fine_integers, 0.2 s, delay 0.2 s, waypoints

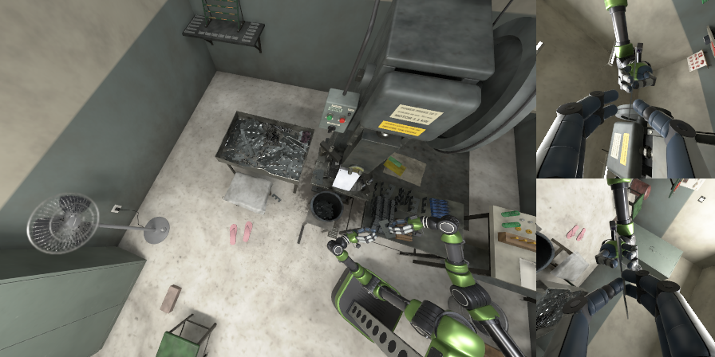R 377 471 1082, -75 58 -32, -56 -30 77, 0, tips 0 -9 143, 12 4 145, -12 4 146. L 311 522 1042, 62 -55 56, 74 16 -65, 20, tips 0 19 145, 12 -18 147, -12 -18 147. Base. Camera -38 898 2167, 21 27 -94, 61 -79 -9
37705,47058,108207,16823,-17457,-17110,0,0,-908,14335,1151,361,14535,-1152,358,14574,31054,52230,104190,-996,10801,-14935,1987,0,1877,14545,1151,-1822,14665,-1151,-1818,14695,0,0,0

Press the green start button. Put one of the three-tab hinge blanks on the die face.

37809,47225,108112,16895,-17423,-17070,0,0,1300,13129,1152,-1617,13440,-1151,-1637,13422,31165,52388,104082,-1007,10802,-14944,2095,0,1871,14549,1151,-1796,14678,-1152,-1827,14691,26,0,4
